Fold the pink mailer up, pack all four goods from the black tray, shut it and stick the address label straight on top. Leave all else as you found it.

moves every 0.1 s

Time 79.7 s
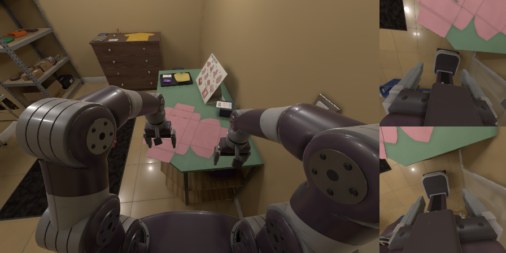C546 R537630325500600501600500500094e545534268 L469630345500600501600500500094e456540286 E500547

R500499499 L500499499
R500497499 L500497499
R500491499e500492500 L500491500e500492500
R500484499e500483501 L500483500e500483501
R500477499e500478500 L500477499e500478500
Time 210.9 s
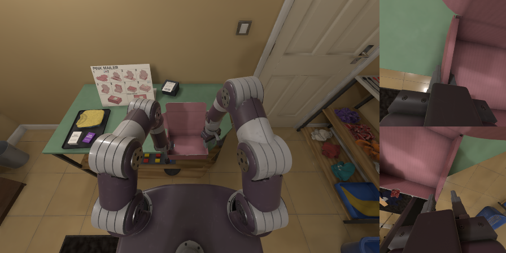C555 R526686349501600492586504551040e533567318 L464709358499591543600500502013e463588320 E500554

R502494491499481502500
R502494492499482502500
R502494492499482502500
R502493492500482502500
R502493491500482501500
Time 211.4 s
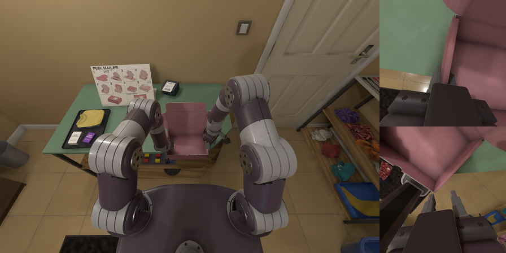C555 R527682345500600491560507579040e534563315 L464709358499591543600500502013e463588320 E500554

R502494492500481501500
R502494491499481502500
R502494492499482502500
R502494492499482502500
R502494492500481502500
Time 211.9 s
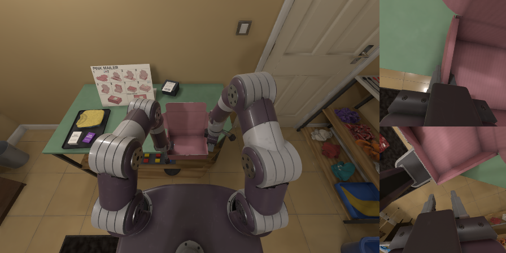C555 R528679341500600490532509594040e535559311 L464709358499591543600500502013e463588321 E500554

R502494492500483502500
R502497494500489501500
R501499497
hold
hold
hold
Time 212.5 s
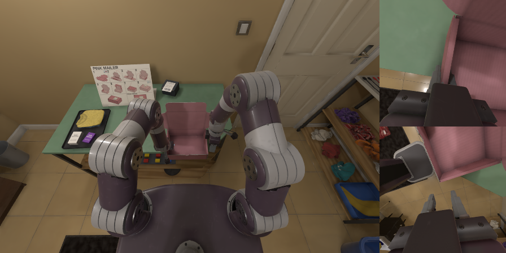C555 R529677340500600490516509598040e535557310 L464709358499591543600500502013e463588321 E500554

hold
R500500497 L502499498
hold
Re498507514
hold
hold
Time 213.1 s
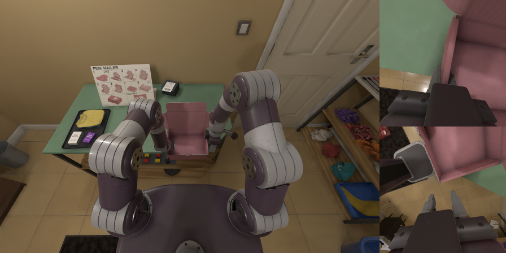C555 R529677339500600490516509598040e535557310 L465709358499590543600500502013e463588320 E500554

hold
B503505500
B507514500
B512524500
B517533499
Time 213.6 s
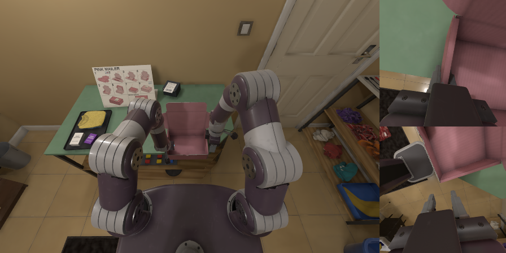C555 R528677340500600490516509598040e533557311 L464709359499590543600500502013e461588321 E500554

B521542499
B524549499
B527554500
B530558500
B531560499
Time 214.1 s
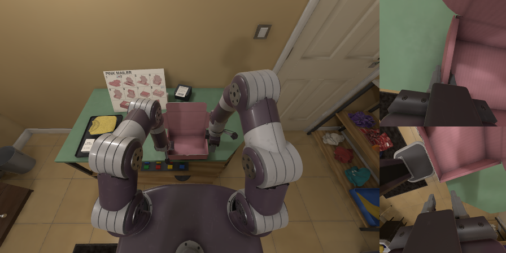C555 R529677340500600490516509598040e531557312 L465709358499590543600500502013e460588323 E500554

R499501499 B531561499
B530560499
L500500498 B529558499
R500500497500500500500 B527553499
B524547500
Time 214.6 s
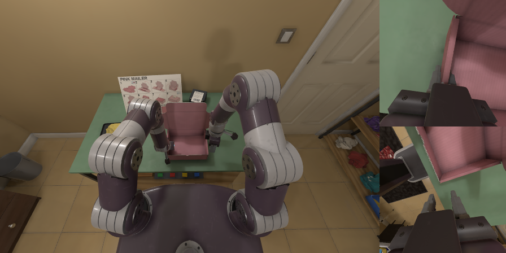C555 R529677338500599490516510598040e536557308 L465709357500591542600499502013e464588318 E500554

B520539500
B514530500
B509521500
B504511500
hold
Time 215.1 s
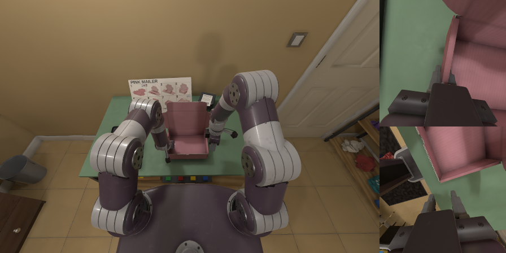C554 R530676344501600490516510598040e537558316 L466709362500590543600500502013e465588326 E500554

hold
hold
hold
L499500500
L494505500
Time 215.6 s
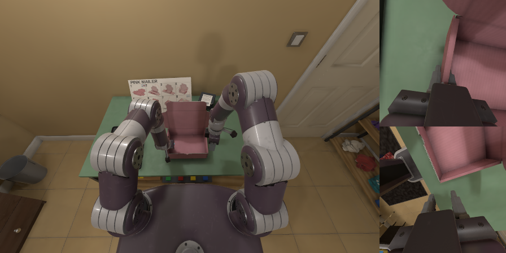C554 R529676344500600490516510598040e535558317 L465709363499591543600500502013e463589326 E500554

L490509501501500499500
L492509501
L497506500501499500500
hold
hold
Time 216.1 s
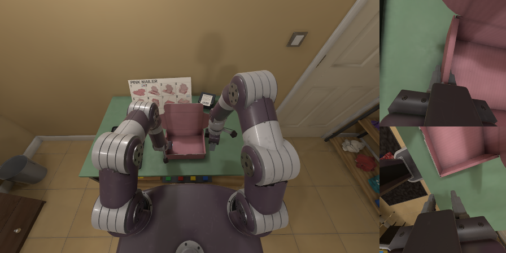C554 R529676344500600490516510598040e535558317 L462713363499590543600499503013e460593328 E500554

hold
hold
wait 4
L501498500500500500527
hold
L501498499
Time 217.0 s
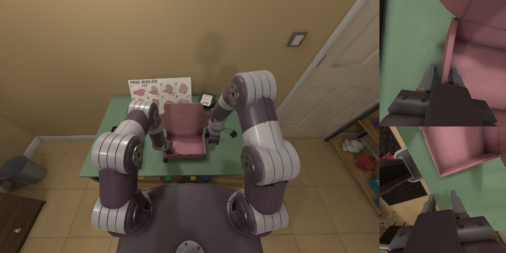C554 R529676344500600490516510598040e535558317 L462713364500590543600499503040e460592328 E500554

L500499499
L501494498498501499500
L503485497492502497500
L503479495486502497500
L501477493483501499500
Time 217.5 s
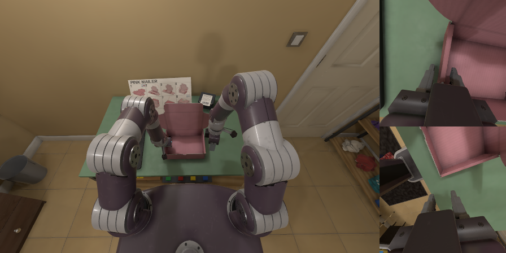C554 R529676344500600490516510598040e535558317 L462706362503595530600496501040e459586327 E500554

L499476492482499501500
Re500501500 L500474492481499502500e500478504
L501471492480500502500
L501469492480500502500
L492469488485500500500
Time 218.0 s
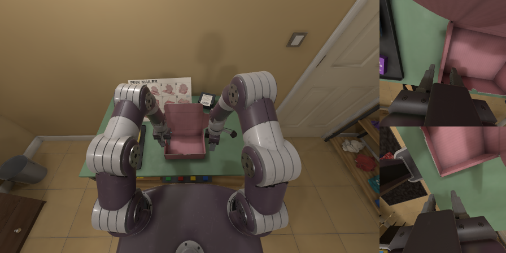C554 R529677344500600490516510598040e535559317 L461692358500600498600500502040e458575327 E500554

L478468483492500495500
L468468479497500491500
L465468478499500490500
L464467478500500490500
L464467479500500490500
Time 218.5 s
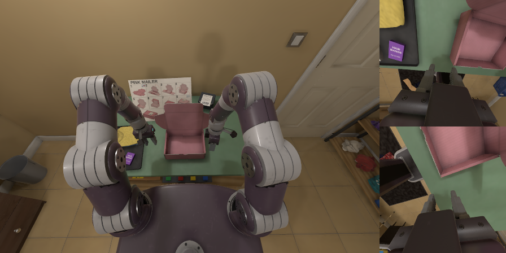C554 R529677344500600490516510598040e536559317 L444675348516599495599484502040e443561317 E500554

L472474483499500493500
L487488491499500497500
L498497497
hold
hold
